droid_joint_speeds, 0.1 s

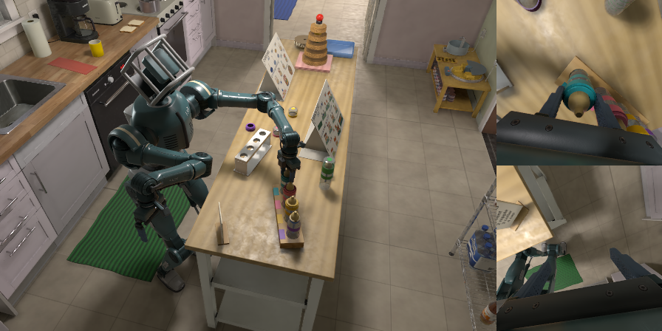R joints 86 -24 63 115 82 114 78, 348 -395 254, 0 -1 -100, 16 -99 1, 110. L joints 87 34 -87 77 -92 91 -73, 551 199 135, 0 0 -100, 90 -43 0, 55. Torso joints 372. Base. Camera 1091 -898 1297, -42 61 -67, 83 56 0

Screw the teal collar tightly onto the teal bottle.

[0.01, 0.01, 0.00, -0.01, 0.00, 0.00, 0.00, 0.00, 0.03, -0.01, -0.06, -0.01, 0.04, -0.03, -1.88, 0.60, -0.005, 0.000, 0.000, 0.00]
